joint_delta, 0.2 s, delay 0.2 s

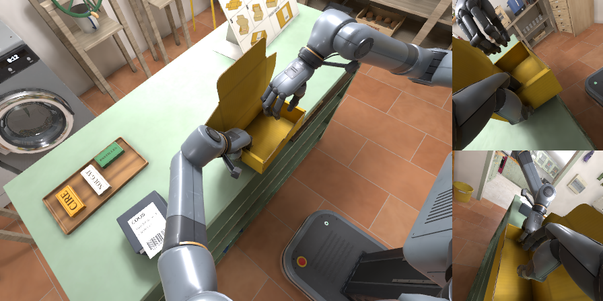R joints 30 44 -25 126 73 -76 -8, 489 -48 131, 0 13 -99, 34 93 13, 39, tips 17 20 124, 26 70 125, 6 81 125, -15 73 121. L joints 69 63 -87 88 -52 47 108, 527 98 27, 0 0 -100, -3 100 0, 4, tips 17 -39 122, 25 -59 124, 6 -60 124, -14 -60 120. Torso joints 646. Base. Camera 311 339 646, 37 -32 -87, -75 -65 -8

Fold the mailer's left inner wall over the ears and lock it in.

R413484497586341570677488t499505500i500492500m500492500r500492500 L499499499499499499500496t503480492i499511496m500507497r500502500 B500500500
